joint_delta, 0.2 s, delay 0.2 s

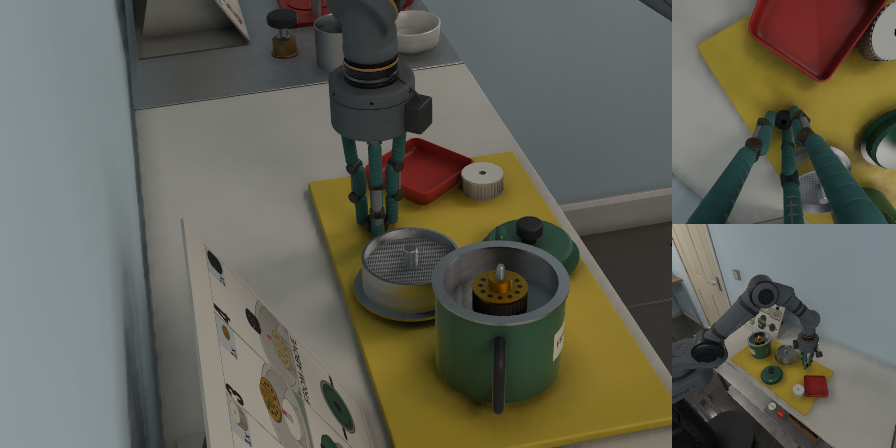R joints 35 -16 45 93 -13 48 -155, 575 -231 31, 1 -1 -100, -84 -55 0, 27. Torso joints 803. Base. Camera 513 933 815, 8 -82 -56, -100 -6 -6

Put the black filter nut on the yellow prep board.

R500500504500504499498515 B500500500
